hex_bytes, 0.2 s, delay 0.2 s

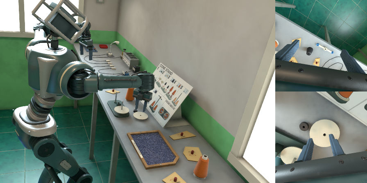R 126 804 1499, 0 100 0, 91 0 -42, 42. L -280 613 1823, 6 100 5, -64 0 77, 110. Base. Camera 861, 6 42 91, 99 -13 0

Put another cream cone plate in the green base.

80380680280080080022D800800800800800800000800800800
